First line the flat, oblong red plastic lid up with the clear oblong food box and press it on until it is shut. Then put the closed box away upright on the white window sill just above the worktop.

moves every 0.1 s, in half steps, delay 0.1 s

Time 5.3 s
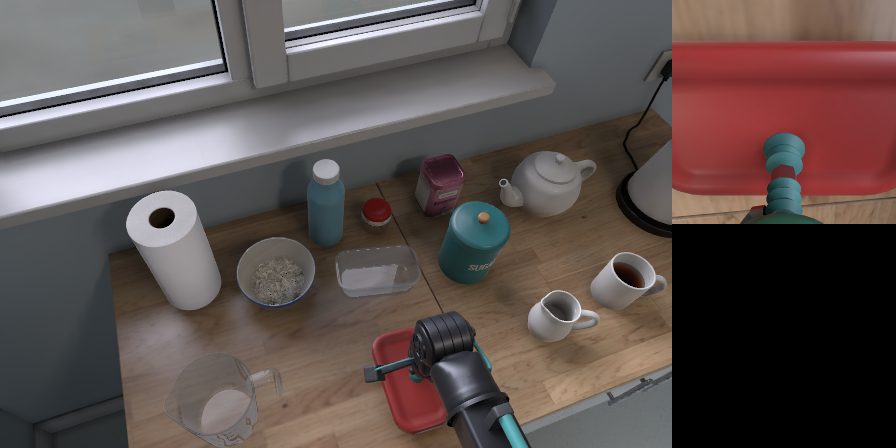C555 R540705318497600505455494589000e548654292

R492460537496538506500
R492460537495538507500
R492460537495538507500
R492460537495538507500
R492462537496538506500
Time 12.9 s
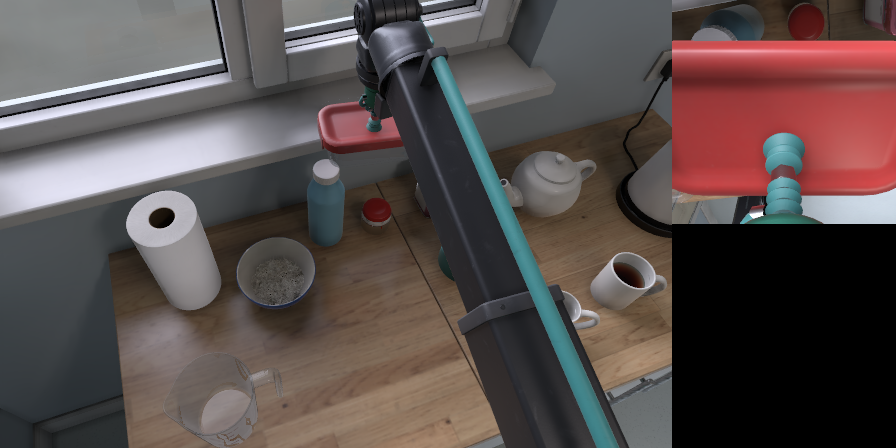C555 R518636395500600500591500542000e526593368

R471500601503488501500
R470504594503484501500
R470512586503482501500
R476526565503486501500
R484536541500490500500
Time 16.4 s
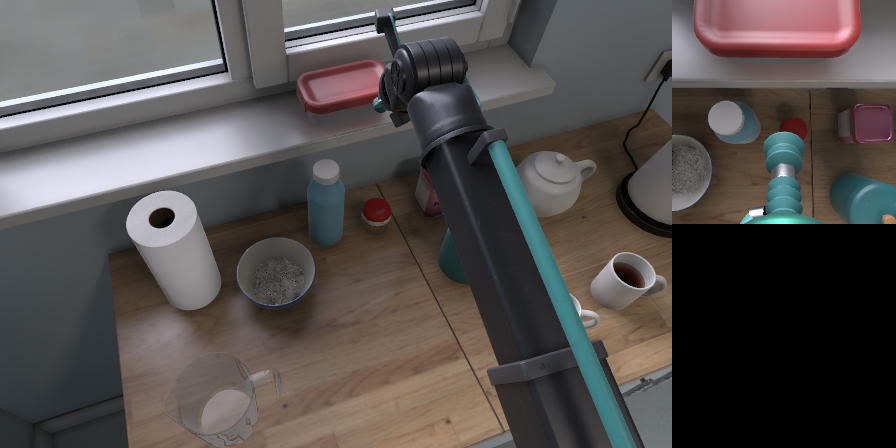C555 R521625392483578560585481549040e536593340

hold
hold
hold
hold
hold
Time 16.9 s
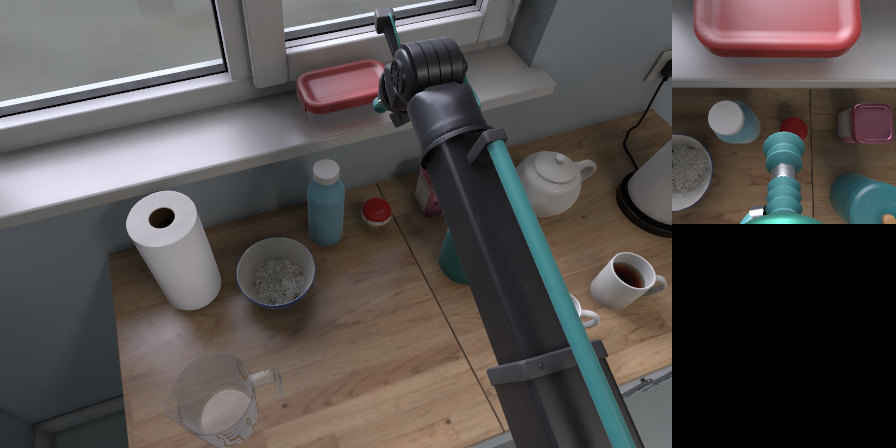C555 R521625392483578560585481549040e535593340

hold
hold
hold
hold
hold
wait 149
done
